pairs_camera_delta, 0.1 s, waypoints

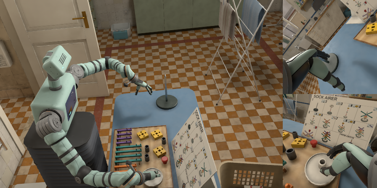R 46 421 1400, 6 30 95, 100 -10 -3, 38, tips 13 14 104, 20 64 105, 5 64 104. L 14 -2 1808, 10 78 61, -99 4 11, 81, tips 13 10 103, 18 -89 104, 3 -90 105. Base. Camera 1256, -10 -78 -61

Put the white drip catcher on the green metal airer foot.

R: position x=+5 y=+6 z=-1 rotation rx=-0.3 ry=+0.5 rz=-0.1 grip=-1 thumb thumb_x=+0 thumb_y=-2 thumb_z=+0 index index_x=+0 index_y=+4 index_z=+0 middle middle_x=+0 middle_y=+3 middle_z=+1 | L: position x=-1 y=+0 z=+1 rotation rx=-0.1 ry=+0.0 rz=+0.0 | base forward=+0 left=+0 turn_left=+0.0
